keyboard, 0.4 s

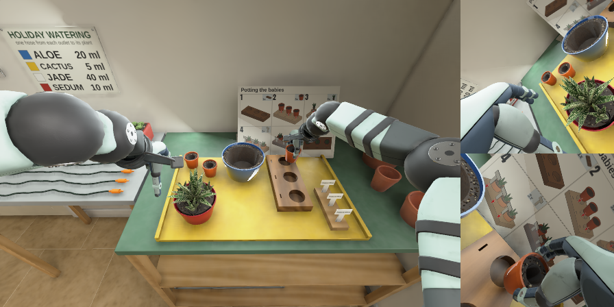R 237 450 550, 0 100 -1, -1 1 100, 46, tips 13 10 105, 20 67 105, 5 68 105, -8 35 48. L -157 319 301, 0 100 0, 6 0 -100, 81, tips 13 11 103, 20 -89 104, 5 -89 105, -8 -34 55. Base. Camera 549, 0 64 76, 100 0 0

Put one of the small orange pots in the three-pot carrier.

R> a15 w3 x15 ring -1 1 -1
